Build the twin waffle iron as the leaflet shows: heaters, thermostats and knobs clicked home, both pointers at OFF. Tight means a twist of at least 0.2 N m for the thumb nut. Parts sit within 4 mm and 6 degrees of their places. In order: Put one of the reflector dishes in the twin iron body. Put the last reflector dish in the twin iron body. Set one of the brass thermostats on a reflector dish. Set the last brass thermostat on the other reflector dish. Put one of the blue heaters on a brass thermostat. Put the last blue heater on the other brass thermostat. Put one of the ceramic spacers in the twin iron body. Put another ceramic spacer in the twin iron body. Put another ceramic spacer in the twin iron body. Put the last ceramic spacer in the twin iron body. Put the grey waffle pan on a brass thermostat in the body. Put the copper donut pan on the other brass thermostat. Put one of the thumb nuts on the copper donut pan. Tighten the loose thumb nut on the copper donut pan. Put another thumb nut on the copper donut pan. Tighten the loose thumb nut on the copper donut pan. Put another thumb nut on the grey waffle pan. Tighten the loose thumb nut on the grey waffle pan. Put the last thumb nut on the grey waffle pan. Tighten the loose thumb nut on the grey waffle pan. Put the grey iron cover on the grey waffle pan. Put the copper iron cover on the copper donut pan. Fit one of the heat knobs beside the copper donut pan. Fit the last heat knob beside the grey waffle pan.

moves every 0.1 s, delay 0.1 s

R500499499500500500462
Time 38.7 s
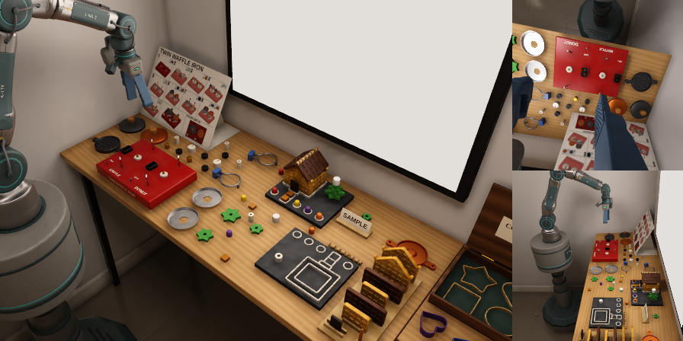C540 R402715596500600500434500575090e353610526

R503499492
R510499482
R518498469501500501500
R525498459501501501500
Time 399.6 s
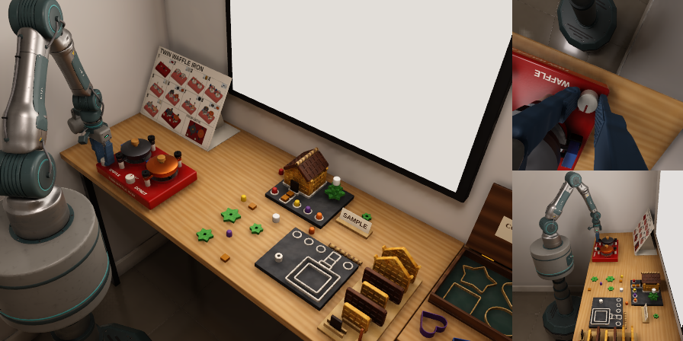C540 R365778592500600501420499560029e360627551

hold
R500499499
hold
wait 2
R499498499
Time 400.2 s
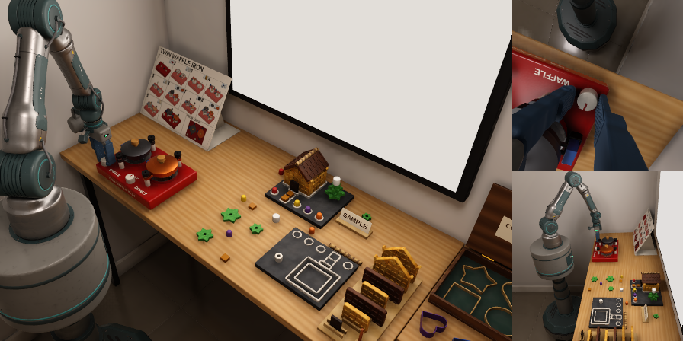C540 R365777592500600501420499560037e360627550

R498496500
R499488500
R500478499500500500533
R500466498
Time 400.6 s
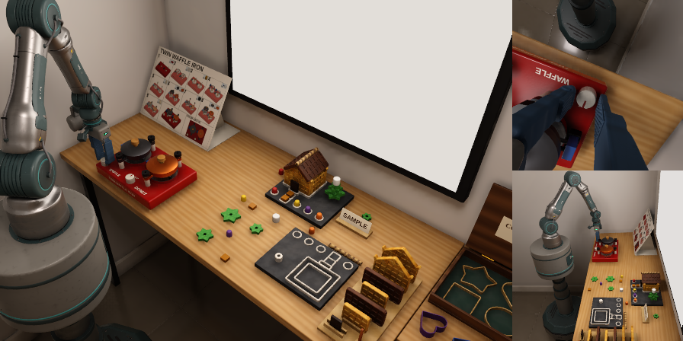C540 R365773593500600501420499560037e360625547

R500457499
R500453499
R501454499
R500462499
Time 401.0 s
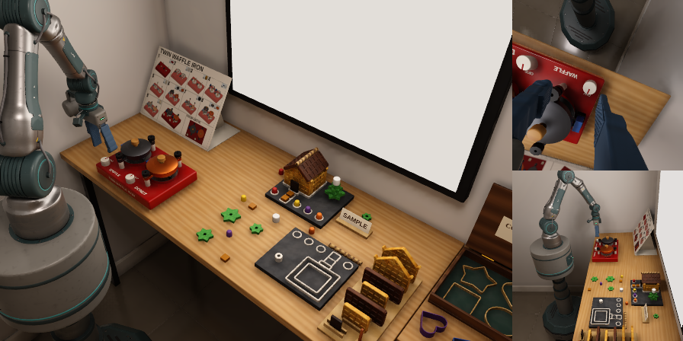C540 R365756593500600502420499560070e359616534

R499470499
R499483499
R500493499
hold
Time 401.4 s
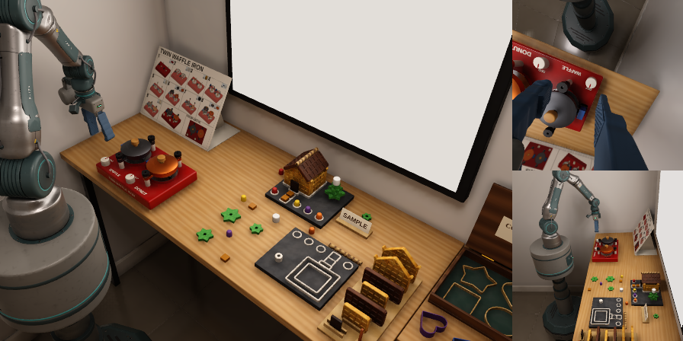C540 R364748593500600501420499560070e358613529

hold
hold
hold
hold
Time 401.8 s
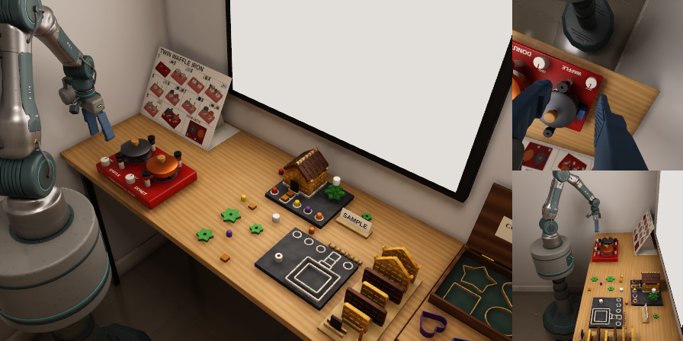C540 R365748593500600501420499560070e358613529

hold
hold
hold
hold
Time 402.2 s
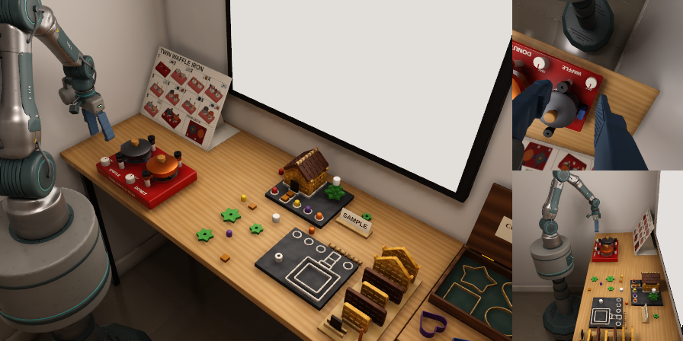C540 R365748593500600501420499560070e358613529

done
